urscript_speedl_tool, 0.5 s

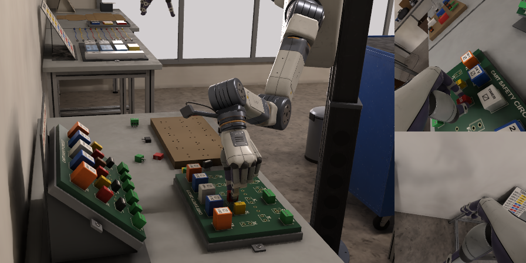R -144 227 1931, 0 100 0, -99 0 17, 96, tips 15 -12 123, 21 106 124, 4 106 125, -13 107 122, -28 104 102. L 99 501 978, 2 100 -3, -27 4 96, 1, tips 16 -36 124, 17 -58 126, 7 -45 62, -10 -43 55, -22 -42 50. Base. Camera 554, 1 35 94, 100 -4 0

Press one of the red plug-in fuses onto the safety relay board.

speedl(in_tool([0.000, 0.000, 0.000, 0.00, 0.00, 0.00]), a=5) # right
rq_move(0) # right
set_thumb([0.000, 0.000, 0.000]) # right
set_index([0.000, 0.000, 0.000]) # right
set_middle([0.000, 0.000, 0.000]) # right
set_ring([0.000, 0.000, 0.000]) # right
set_little([0.000, 0.000, 0.000]) # right
speedl(in_tool([0.000, 0.000, 0.030, 0.00, 0.00, 0.00]), a=5) # left
rq_move(255) # left
set_thumb([0.000, -0.010, -0.004]) # left
set_index([0.002, 0.012, -0.006]) # left
set_middle([0.000, 0.000, 0.000]) # left
set_ring([0.000, 0.000, 0.000]) # left
set_little([0.000, 0.000, 0.000]) # left
set_base([0.000, 0.000, 0.000])
